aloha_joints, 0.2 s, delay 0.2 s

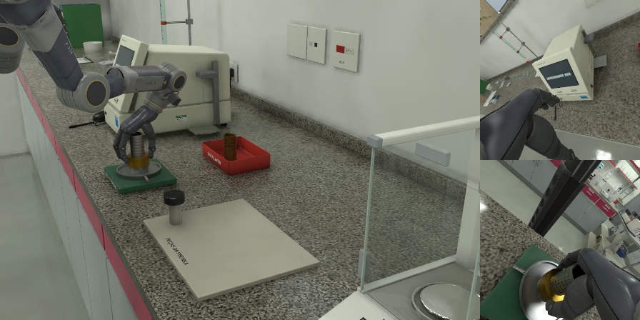R joints 3 37 2 46 17 -115 -148, 444 -195 70, 0 0 -100, -82 57 0, 55, tips 15 12 125, 21 82 126, 4 82 125, -12 80 122, -27 81 109. L joints -54 59 57 112 -44 -98 -30, 492 142 370, 0 0 -100, -100 0 0, 96, tips 15 12 123, 21 -106 124, 4 -106 125, -13 -107 122, -28 -104 102. Torso joints 828. Base. Camera -598 -1092 550, 82 45 -35, 48 -88 -1
[-0.951, 1.025, 0.993, 1.959, -0.768, -1.714, -0.532, 1.00, 0.015, 0.012, 0.123, 0.021, -0.106, 0.124, 0.004, -0.106, 0.125, -0.013, -0.107, 0.122, -0.028, -0.104, 0.102, 0.061, 0.645, 0.042, 0.800, 0.305, -2.003, -2.578, 0.57, 0.015, 0.012, 0.125, 0.021, 0.082, 0.126, 0.004, 0.082, 0.125, -0.012, 0.080, 0.122, -0.027, 0.081, 0.109, 0.828, 0.000, 0.000, 0.000]

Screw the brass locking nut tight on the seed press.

[-0.950, 1.026, 0.994, 1.962, -0.767, -1.716, -0.535, 1.00, 0.015, 0.012, 0.123, 0.021, -0.106, 0.124, 0.004, -0.106, 0.125, -0.013, -0.107, 0.122, -0.028, -0.104, 0.102, 0.050, 0.473, 0.272, 1.067, 0.435, -1.867, -2.075, 0.38, 0.019, 0.054, 0.112, 0.020, 0.058, 0.121, 0.004, 0.068, 0.122, -0.012, 0.075, 0.122, -0.027, 0.077, 0.109, 0.828, 0.000, 0.000, 0.000]
